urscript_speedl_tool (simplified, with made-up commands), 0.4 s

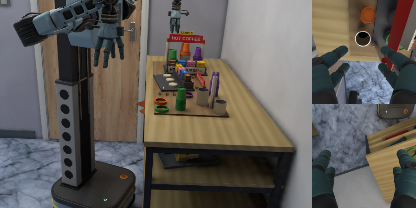R -152 310 1141, 0 100 0, 35 0 94, 112, tips 19 -66 131, 19 66 131, -19 66 131, -19 -66 131. L 145 371 2198, 0 100 -1, 8 -1 -100, 56, tips 19 37 131, 19 -36 131, -19 -36 131, -19 36 131. Base. Camera 619, 2 39 92, 100 -6 0

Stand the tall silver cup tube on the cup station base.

right: speedl(in_tool([0.000, 0.000, 0.000, 0.00, 0.00, 0.00]), a=5)
right: rq_move(0)
right: set_thumb([0.000, 0.000, 0.000])
right: set_index([0.000, 0.000, 0.000])
right: set_middle([0.000, 0.000, 0.000])
right: set_ring([0.000, 0.000, 0.000])
left: speedl(in_tool([0.000, -0.003, 0.173, 0.00, 0.00, -0.01]), a=5)
left: rq_move(124)
left: set_thumb([0.000, 0.000, 0.000])
left: set_index([0.000, 0.000, 0.000])
left: set_middle([0.000, 0.000, 0.000])
left: set_ring([0.000, 0.000, 0.000])
set_base([0.000, 0.000, 0.000])
